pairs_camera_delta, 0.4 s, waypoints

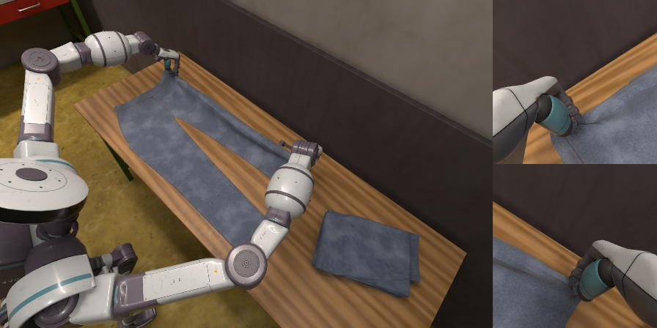R 267 3 1217, -3 56 83, 70 -58 42, 0, tips 21 46 153, 30 64 155, 6 63 153. L -405 -516 1540, -2 56 83, -70 58 -41, 0, tips 20 -46 154, 30 -62 155, 6 -60 153. Base. Camera 1102, 3 -56 -83

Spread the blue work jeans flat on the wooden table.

R: position x=-28 y=-4 z=-59 rotation rx=-0.1 ry=-0.2 rz=+0.1 thumb thumb_x=+4 thumb_y=+30 thumb_z=-12 index index_x=-2 index_y=-22 index_z=-10 middle middle_x=+1 middle_y=-8 middle_z=-4 | L: position x=-19 y=-6 z=-45 rotation rx=+0.1 ry=+0.0 rz=+0.1 thumb thumb_x=+5 thumb_y=-32 thumb_z=-13 index index_x=-2 index_y=+22 index_z=-10 middle middle_x=+1 middle_y=+6 middle_z=-4 | base forward=+0 left=+0 turn_left=+0.0
